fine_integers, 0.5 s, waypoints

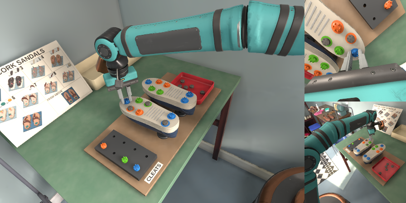R 798 339 120, 0 0 -100, 35 94 0, 19. Camera 280 603 610, 59 -44 -67, -67 -74 -10
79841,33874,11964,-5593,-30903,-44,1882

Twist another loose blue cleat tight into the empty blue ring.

79866,33980,11745,-22549,-21893,-21,0
